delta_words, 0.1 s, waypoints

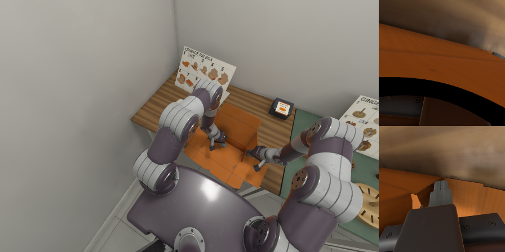R 341 802 320, -32 85 41, 79 48 -38, 0. L 212 820 379, 54 83 -13, 75 -54 -38, 0. Base. Camera 839, 0 84 54, 100 0 0

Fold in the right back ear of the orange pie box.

R left 1 up 1 away 1 tipaway 0 open 1 L right 1 down 2 away 1 tipright 1 open 1 B500500500
